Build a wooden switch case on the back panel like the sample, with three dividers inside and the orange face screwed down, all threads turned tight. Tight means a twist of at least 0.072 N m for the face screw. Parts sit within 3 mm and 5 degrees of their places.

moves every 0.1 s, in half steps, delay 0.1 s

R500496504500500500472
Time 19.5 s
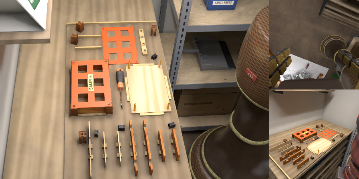C549 R641742409500600500452500588132e654592476

R491494509500506500500
R475492520500516500500
R452490537500530500500
R431486552500542500500
R416482561500548500500
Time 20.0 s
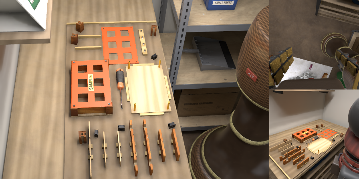C549 R631741416501600500472500596115e649590481

R410482566500552502500
R408484566500554502500
R408484566502556502500
R408482566502556502500
R408482566502556502500
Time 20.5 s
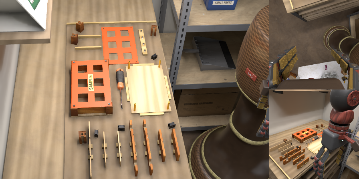C549 R605737434501600499523501597104e640586492

R408482566502556502500
R406482566502554502500
R405482568502554502500
R405484568502556502500
R406482566502556502500
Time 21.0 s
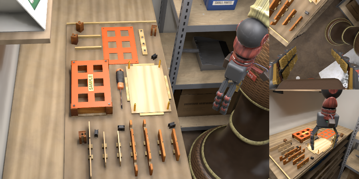C549 R579733452501600499569500572104e630586501

R406482566502556502500
R408482566502556502500
R408484566502554502500
R406482566502554502500
R406482566502556502500
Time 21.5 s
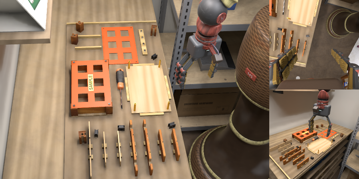C549 R554729469501600499596499527104e619587509

R406482566502556502500
R406484566502554502500
R404482566502554502500
R406482566502556502500
R412484563502554502500
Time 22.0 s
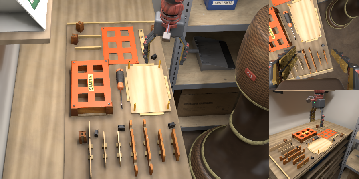C549 R528725487501600499597499475104e607591515

R420484557502548502500
R437488544502536502500
R456490529502524502500
R479492517502514502500
R496494506500506502500
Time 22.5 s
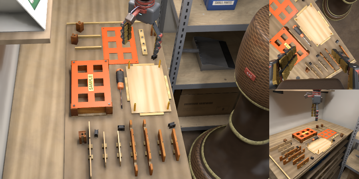C549 R513723498501600500584499446104e599596519

hold
hold
hold
hold
hold
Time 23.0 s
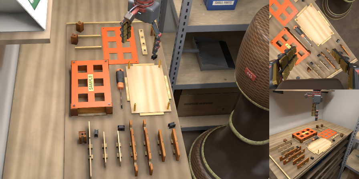C549 R513723498500600500584500446104e599596519

hold
R504494500
hold
hold
hold
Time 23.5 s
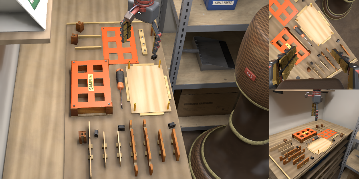C549 R513722498500600500584500446104e599595519

hold
B503501500
B508502500
B514503500
B518504500
B523505500
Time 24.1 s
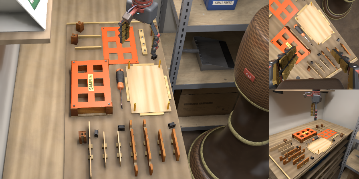C549 R508722494500600500584500446104e594596516

B527505500
B530506500
B532507500
B534507500
B535507500
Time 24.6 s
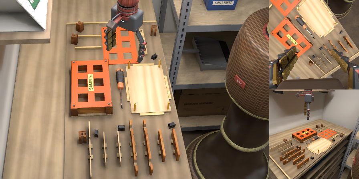C549 R497723485500600500584500446104e582596505

B535508500
B534508500
B533507500
B530506500
B526505500
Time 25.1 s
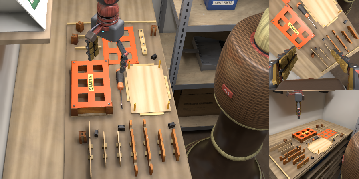C549 R482723472500600500584500446104e568595493

R504496502 B522504500
B518504500
B513503500
B508502500
hold
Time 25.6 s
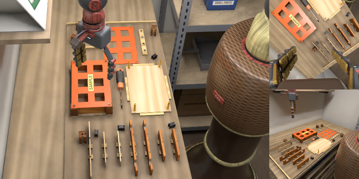C549 R475722466500600500584500446104e561595487

hold
hold
hold
hold
hold
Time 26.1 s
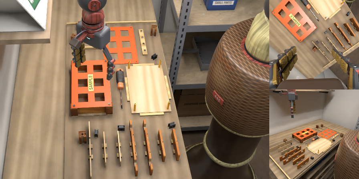C549 R475722466500600500584500446104e561596487

hold
hold
hold
R504498500
R502506500e490518495
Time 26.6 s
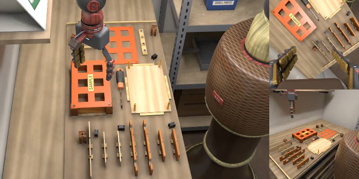C549 R474722465500600500584500446104e561596487

R502520500e490530495
R502532500e490542495
R502540500e488548495
R504548500e486552495
R504544500e488550495
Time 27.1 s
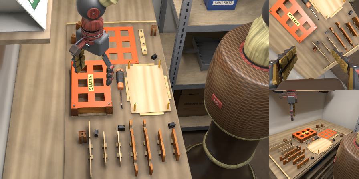C549 R474731465500600500584500446104e560605487

R504536502e492548497
R502534502e492548497
R504536500e490548495
R502534500e492546495
R502536500e490548495
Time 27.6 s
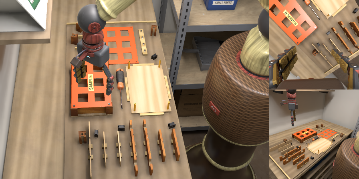C549 R474744465500600500584500446104e560616487

R502536500e490548497
R504536500e490548495
R504534500e492546497
R504536500e492546497
R502534500e492546497
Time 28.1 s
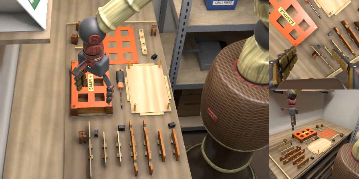C549 R474755465500600500584500446104e560627487

R502526500e494544498
R502512500e496530498
hold
hold
hold
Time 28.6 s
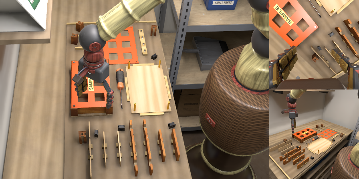C549 R474758465500600500584500446104e561632487

hold
hold
R498504494500478500460
R495510488500454500460
R491516481500434500460
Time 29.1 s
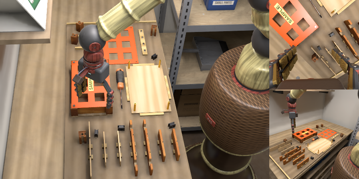C549 R474760464500600500590500456104e559633486

R489518479500422500500
R487518477500416500460
R487518477500416500460
R488522475500416500460
R486522475498414500465
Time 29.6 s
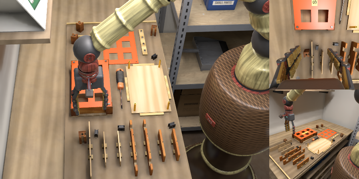C549 R470765458501600501596499529073e554639482

R486522475498414500500
R486520475500416502500
R488520475500416502500
R488520475500414500500
R487520477498416500500
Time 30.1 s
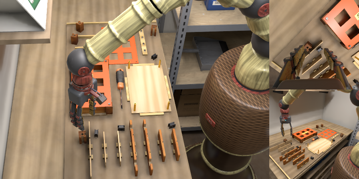C549 R465773450500600501537499593050e549645478

R487520479498422502500
R491522485500444502500
R497522492500468500500
R500512498500486500500
R502500500
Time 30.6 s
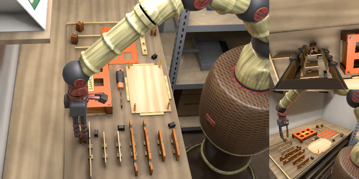C549 R463779447500600500493500600042e546650476

hold
hold
R502498502
hold
hold
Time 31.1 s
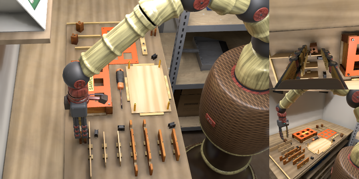C549 R463779447500600501493499600042e546650475

R502498502
hold
R502496502
R502496502
hold
R504504500498504500500
R504516498498514500500
R506526498500516500500
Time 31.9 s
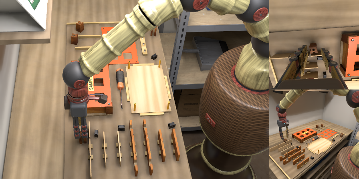C549 R463781447500600500497500600042e545651476

R504528498
R502524500
R502522500
R502516500
R502506500
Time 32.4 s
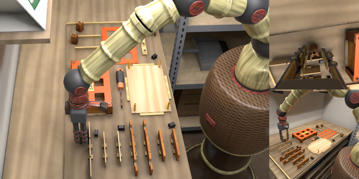C549 R463788446500600500501500600042e543655474

R502498502
R504496502498500502472
hold
R502496500500500500500
hold
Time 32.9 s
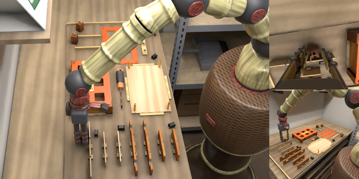C549 R463789447499600499501501600042e543655475

hold
hold
hold
hold
R502496502
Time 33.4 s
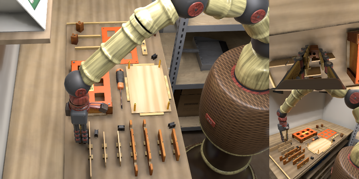C549 R463789446500600500501500600025e543655475

hold
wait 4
R502494500
hold
hold
hold
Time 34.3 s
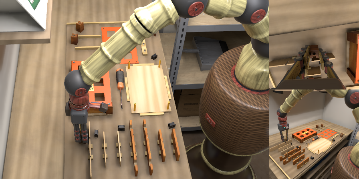C549 R463788446500600500501500600025e543655475

R504474500
R504448500
R502430500
R506428502500498500500
R517434513502486500500
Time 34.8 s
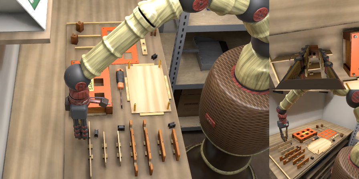C549 R463778446499600499501501600025e548648476

R533440524504470500500
R559456544506446500500
R582472559508424501500
R594486568510414503500
R594488568510412505500
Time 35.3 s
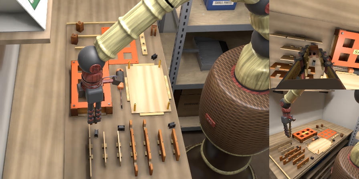C549 R478766457496600503455496589025e563632482

R594496568508412505500
R592502566508412505500
R592508566506412506500
R590510564503416508500
R577514555502426506500
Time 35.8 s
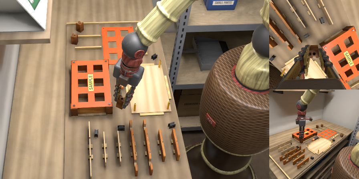C549 R503767475486599502405486526025e584620492

R557518542502440504500
R533528524502466502500
R515530511502488500500
R506518502
R504504500
